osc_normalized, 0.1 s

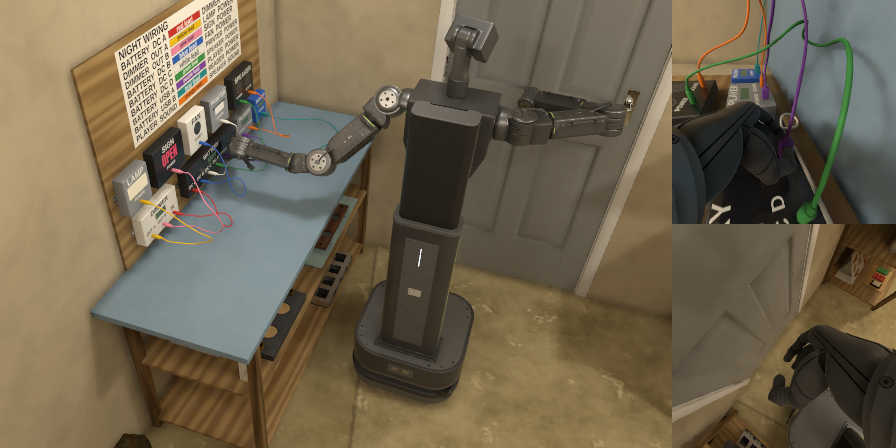R 464 -188 943, 34 62 -71, 21 -78 -59, 12, tips 14 22 91, 14 56 92, 5 37 63, -8 34 56, -18 33 50. L 16 804 839, 2 70 -71, -100 -2 -4, 2, tips 15 -28 91, 16 -47 92, 5 -38 53, -8 -36 47, -18 -35 43. Base. Camera -1674 -212 2120, 73 25 -64, 34 -94 3

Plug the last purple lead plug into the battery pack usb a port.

[0.000, 0.000, 0.000, 0.000, 0.000, 0.000, 0.71, 0.000, 0.000, 0.000, 0.000, 0.000, 0.000, 0.000, 0.000, 0.000, 0.000, 0.000, 0.000, 0.000, 0.000, 0.000, 0.000, 0.004, -0.001, -0.003, 0.017, -0.003, 1.00, 0.000, 0.000, 0.000, 0.000, 0.000, 0.000, 0.000, 0.000, 0.000, 0.000, 0.000, 0.000, 0.000, 0.000, 0.000, 0.000, 0.000, 0.000]
